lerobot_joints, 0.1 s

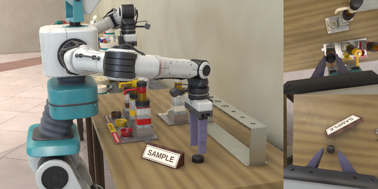R joints 107 75 -117 104 -88 79 29, 417 -414 874, 0 -1 -100, 0 100 -1, 61. L joints 107 36 -80 126 114 -98 -87, 301 110 1037, 0 0 -100, 0 -100 0, 38. Torso joints 341. Base. Camera -24 -1520 1364, 22 94 -25, 97 -23 -3
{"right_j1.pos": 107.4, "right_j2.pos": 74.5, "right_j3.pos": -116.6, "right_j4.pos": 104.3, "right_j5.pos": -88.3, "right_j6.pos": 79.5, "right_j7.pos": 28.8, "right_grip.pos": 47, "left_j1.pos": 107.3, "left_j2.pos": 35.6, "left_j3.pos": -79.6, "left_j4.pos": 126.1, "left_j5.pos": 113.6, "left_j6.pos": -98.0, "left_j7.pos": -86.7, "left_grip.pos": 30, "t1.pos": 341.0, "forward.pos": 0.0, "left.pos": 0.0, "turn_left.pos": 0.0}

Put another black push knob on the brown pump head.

{"right_j1.pos": 107.5, "right_j2.pos": 74.6, "right_j3.pos": -116.6, "right_j4.pos": 104.3, "right_j5.pos": -88.3, "right_j6.pos": 79.5, "right_j7.pos": 28.8, "right_grip.pos": 47, "left_j1.pos": 107.0, "left_j2.pos": 35.6, "left_j3.pos": -79.8, "left_j4.pos": 126.3, "left_j5.pos": 113.3, "left_j6.pos": -97.8, "left_j7.pos": -86.6, "left_grip.pos": 39, "t1.pos": 341.0, "forward.pos": -0.2, "left.pos": 0.0, "turn_left.pos": 0.0}
